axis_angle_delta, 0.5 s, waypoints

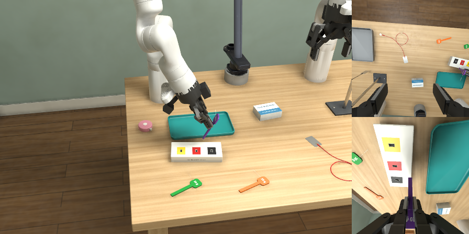R 387 -243 114, 11 45 -88, -98 19 -2, 9. L 452 79 335, 0 0 -100, 0 -100 0, 85. Camera 1242 -513 799, -78 16 -60, 21 98 -1

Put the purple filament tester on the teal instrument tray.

right position: -5.0 1.8 -1.2; rotation: -0.98 0.17 0.08 32.6; gripper: 0.0
left position: 0.0 0.0 0.0; rotation: -0.97 -0.22 -0.13 0.1
